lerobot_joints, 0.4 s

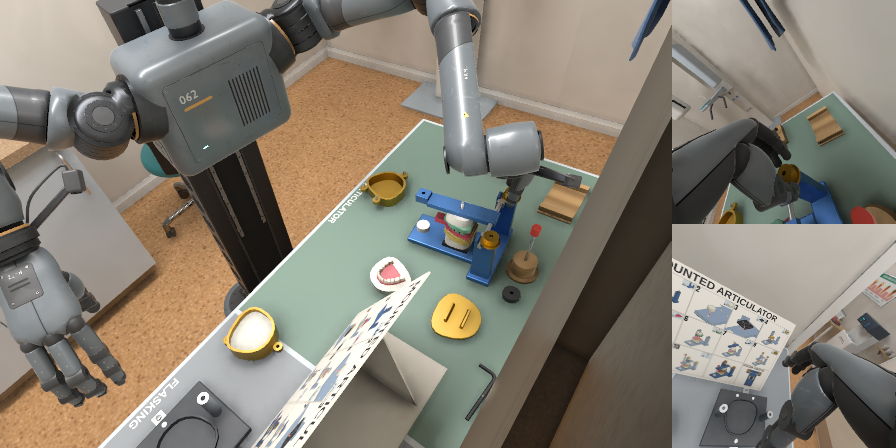R joints 44 131 -40 114 -67 53 -158, 470 -379 309, -1 0 -100, 98 -17 -1, 96, tips 17 -13 122, 29 106 123, 6 107 125, -18 107 121. L joints 100 56 -110 88 99 -103 158, 586 315 138, -6 2 -100, 43 -90 -5, 32, tips 17 -23 124, 26 -71 125, 6 -71 125, -13 -40 66. Torso joints 661. Base. Camera 888 -260 766, -57 34 -75, 63 77 -14
{"right_j1.pos": 44.5, "right_j2.pos": 131.1, "right_j3.pos": -39.6, "right_j4.pos": 113.6, "right_j5.pos": -67.3, "right_j6.pos": 53.0, "right_j7.pos": -158.3, "right_grip.pos": 100, "right_thumb_x.pos": 16.9, "right_thumb_y.pos": -12.7, "right_thumb_z.pos": 121.9, "right_index_x.pos": 29.1, "right_index_y.pos": 106.0, "right_index_z.pos": 123.5, "right_middle_x.pos": 5.6, "right_middle_y.pos": 107.0, "right_middle_z.pos": 124.6, "right_ring_x.pos": -18.0, "right_ring_y.pos": 106.8, "right_ring_z.pos": 121.1, "left_j1.pos": 100.5, "left_j2.pos": 56.3, "left_j3.pos": -109.6, "left_j4.pos": 87.8, "left_j5.pos": 99.3, "left_j6.pos": -103.3, "left_j7.pos": 158.2, "left_grip.pos": 33, "left_thumb_x.pos": 17.0, "left_thumb_y.pos": -22.7, "left_thumb_z.pos": 123.9, "left_index_x.pos": 25.7, "left_index_y.pos": -71.2, "left_index_z.pos": 124.7, "left_middle_x.pos": 5.6, "left_middle_y.pos": -71.2, "left_middle_z.pos": 124.7, "left_ring_x.pos": -13.1, "left_ring_y.pos": -40.5, "left_ring_z.pos": 66.3, "t1.pos": 661.1, "forward.pos": 0.0, "left.pos": 0.0, "turn_left.pos": 0.0}

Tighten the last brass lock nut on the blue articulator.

{"right_j1.pos": 44.5, "right_j2.pos": 131.0, "right_j3.pos": -39.5, "right_j4.pos": 113.6, "right_j5.pos": -67.3, "right_j6.pos": 53.1, "right_j7.pos": -158.3, "right_grip.pos": 100, "right_thumb_x.pos": 16.8, "right_thumb_y.pos": -12.7, "right_thumb_z.pos": 121.9, "right_index_x.pos": 29.1, "right_index_y.pos": 105.9, "right_index_z.pos": 123.5, "right_middle_x.pos": 5.6, "right_middle_y.pos": 107.0, "right_middle_z.pos": 124.6, "right_ring_x.pos": -18.0, "right_ring_y.pos": 106.8, "right_ring_z.pos": 121.1, "left_j1.pos": 104.8, "left_j2.pos": 44.5, "left_j3.pos": -122.5, "left_j4.pos": 65.6, "left_j5.pos": 126.9, "left_j6.pos": -105.1, "left_j7.pos": 172.4, "left_grip.pos": 33, "left_thumb_x.pos": 17.0, "left_thumb_y.pos": -22.6, "left_thumb_z.pos": 123.9, "left_index_x.pos": 26.0, "left_index_y.pos": -71.3, "left_index_z.pos": 124.7, "left_middle_x.pos": 5.6, "left_middle_y.pos": -71.0, "left_middle_z.pos": 124.7, "left_ring_x.pos": -13.3, "left_ring_y.pos": -40.4, "left_ring_z.pos": 66.1, "t1.pos": 661.0, "forward.pos": 0.0, "left.pos": 0.0, "turn_left.pos": 0.0}
